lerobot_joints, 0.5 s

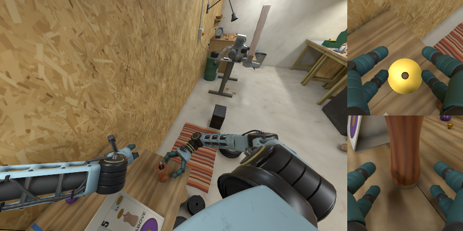R joints 10 58 -47 84 141 -67 -30, 340 -184 42, -6 96 -29, 100 7 0, 75, tips 19 -46 131, 19 45 131, -19 45 132, -19 -45 131. L joints 108 12 -119 122 45 -71 -155, 450 -24 207, 69 -14 -71, -19 -98 1, 43, tips 19 29 131, 19 -30 131, -19 -31 131, -19 31 131. Torso joints 818. Base. Camera 121 -50 664, 59 -43 -68, -59 -81 0
{"right_j1.pos": 9.7, "right_j2.pos": 58.0, "right_j3.pos": -47.4, "right_j4.pos": 83.6, "right_j5.pos": 140.8, "right_j6.pos": -67.0, "right_j7.pos": -30.4, "right_grip.pos": 67, "right_thumb_x.pos": 18.6, "right_thumb_y.pos": -45.6, "right_thumb_z.pos": 131.3, "right_index_x.pos": 18.6, "right_index_y.pos": 45.1, "right_index_z.pos": 131.1, "right_middle_x.pos": -18.6, "right_middle_y.pos": 44.8, "right_middle_z.pos": 131.6, "right_ring_x.pos": -18.6, "right_ring_y.pos": -45.0, "right_ring_z.pos": 131.3, "left_j1.pos": 108.0, "left_j2.pos": 12.4, "left_j3.pos": -119.2, "left_j4.pos": 122.2, "left_j5.pos": 44.5, "left_j6.pos": -70.7, "left_j7.pos": -155.0, "left_grip.pos": 38, "left_thumb_x.pos": 18.9, "left_thumb_y.pos": 29.2, "left_thumb_z.pos": 131.3, "left_index_x.pos": 18.6, "left_index_y.pos": -29.5, "left_index_z.pos": 131.2, "left_middle_x.pos": -18.6, "left_middle_y.pos": -31.0, "left_middle_z.pos": 130.9, "left_ring_x.pos": -18.6, "left_ring_y.pos": 30.9, "left_ring_z.pos": 131.0, "t1.pos": 818.2, "forward.pos": 0.0, "left.pos": 0.0, "turn_left.pos": 0.0}

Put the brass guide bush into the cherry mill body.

{"right_j1.pos": 9.7, "right_j2.pos": 58.0, "right_j3.pos": -47.5, "right_j4.pos": 83.5, "right_j5.pos": 140.8, "right_j6.pos": -67.0, "right_j7.pos": -30.4, "right_grip.pos": 67, "right_thumb_x.pos": 18.6, "right_thumb_y.pos": -45.9, "right_thumb_z.pos": 131.2, "right_index_x.pos": 18.6, "right_index_y.pos": 45.0, "right_index_z.pos": 131.0, "right_middle_x.pos": -18.6, "right_middle_y.pos": 44.8, "right_middle_z.pos": 131.5, "right_ring_x.pos": -18.6, "right_ring_y.pos": -45.2, "right_ring_z.pos": 131.2, "left_j1.pos": 112.0, "left_j2.pos": 4.7, "left_j3.pos": -113.8, "left_j4.pos": 133.0, "left_j5.pos": 43.0, "left_j6.pos": -67.0, "left_j7.pos": -158.6, "left_grip.pos": 38, "left_thumb_x.pos": 18.8, "left_thumb_y.pos": 29.4, "left_thumb_z.pos": 131.3, "left_index_x.pos": 18.6, "left_index_y.pos": -29.2, "left_index_z.pos": 131.3, "left_middle_x.pos": -18.6, "left_middle_y.pos": -20.9, "left_middle_z.pos": 130.1, "left_ring_x.pos": -18.6, "left_ring_y.pos": 20.9, "left_ring_z.pos": 130.0, "t1.pos": 818.7, "forward.pos": 0.1, "left.pos": 0.0, "turn_left.pos": 0.0}
